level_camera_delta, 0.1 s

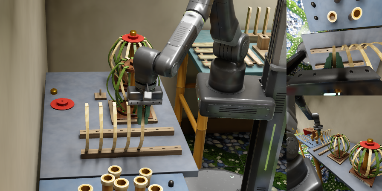R 42 812 1376, -1 100 5, -99 0 -16, 10. Base. Camera 1742, 3 46 89, 100 -5 0

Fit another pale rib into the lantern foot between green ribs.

R500490500500500500490 B500500500
